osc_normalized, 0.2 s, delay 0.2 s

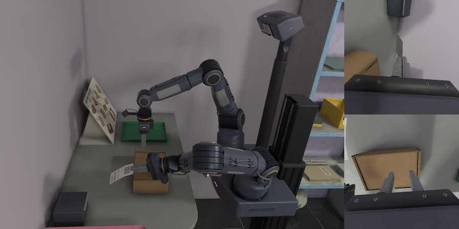R 510 -110 170, 0 0 -100, -1 -100 0, 36. L 551 67 139, 93 -21 -30, 31 1 95, 0. Base. Camera 552 1126 908, -12 -90 -43, -99 10 7

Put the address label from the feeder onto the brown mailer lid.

[0.000, 0.000, 0.000, 0.000, 0.000, 0.000, 0.34, -0.224, -0.232, -0.006, -0.004, -0.044, 0.002, 1.00, 0.000, 0.000, 0.000]
